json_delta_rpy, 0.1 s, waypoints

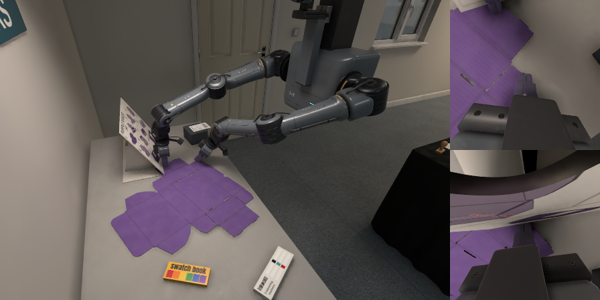R 653 -295 18, 2 0 -100, -13 -99 0, 0. L 487 -266 20, 46 -37 -80, -64 -76 -1, 0. Base. Camera 825 726 760, -38 -75 -55, -90 44 2

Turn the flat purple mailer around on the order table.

{"right": {"position": {"x": -0.4, "y": -1.9, "z": -1.3}, "rotation": {"roll": 0.0, "pitch": -1.1, "yaw": 0.0}, "grip": 0.05}, "left": {"position": {"x": -11.2, "y": 3.9, "z": -16.7}, "rotation": {"roll": 1.6, "pitch": 2.5, "yaw": -0.6}, "grip": 0.05}, "base": {"forward": -0.2, "left": 0.6, "turn_left": 0.0}}
